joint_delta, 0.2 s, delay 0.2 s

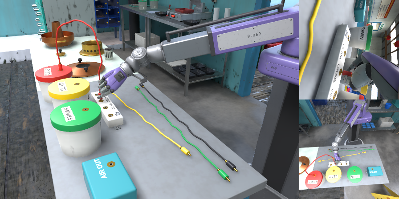R joints 45 74 159 59 -38 -138, 660 -481 64, 47 -60 -65, 78 62 0, 0, tips 16 37 122, 16 62 122, 7 32 69, -8 28 64, -17 31 56. Torso joints 697. Base. Camera 1045 359 521, -54 -70 -47, -80 61 0

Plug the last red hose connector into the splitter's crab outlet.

R502492505509502488500t502525489i503476492m500500500r500500499l500500501
